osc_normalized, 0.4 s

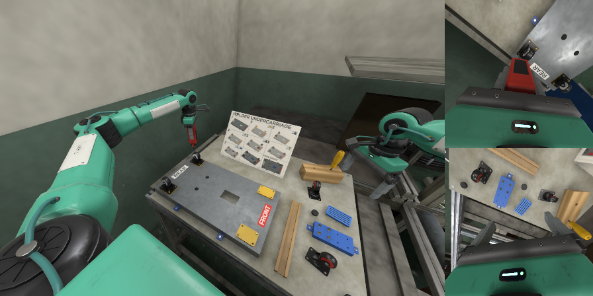R 637 -183 264, 0 -1 -100, 82 58 0, 110. L 639 539 215, 1 1 -100, -87 -50 -1, 42. Base. Camera 120 37 645, 69 41 -60, 51 -86 0

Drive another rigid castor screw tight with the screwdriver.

[0.000, 0.000, 0.000, 0.000, 0.000, 0.000, -1.00, 0.000, 0.001, -0.013, 0.000, 0.000, 0.000, 0.42, 0.000, 0.000, 0.000]
